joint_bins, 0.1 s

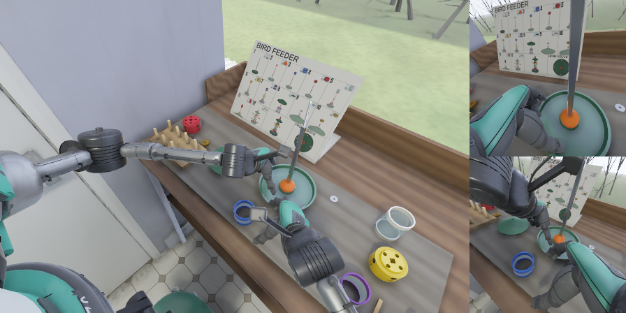R joints 59 56 -72 122 55 -48 63, 426 -42 1024, -13 45 -88, 97 26 -1, 85, tips 15 -3 124, 24 96 126, 6 97 125, -10 40 66, -22 39 60. L joints 58 28 -68 100 21 -82 109, 560 34 1014, 25 -37 -89, -81 -59 1, 62, tips 15 5 124, 14 -100 125, 6 -43 73, -10 -40 64, -22 -40 57. Torso joints 365. Base. Camera 200 -159 1538, 48 47 -74, 69 -73 -1

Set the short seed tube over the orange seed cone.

128 117 126 124 121 124 134 226 128 128 128 128 128 128 128 128 128 128 128 128 128 128 128 129 137 134 136 133 123 127 174 128 128 128 128 128 128 128 127 129 128 128 129 128 128 128 128 128 128 128
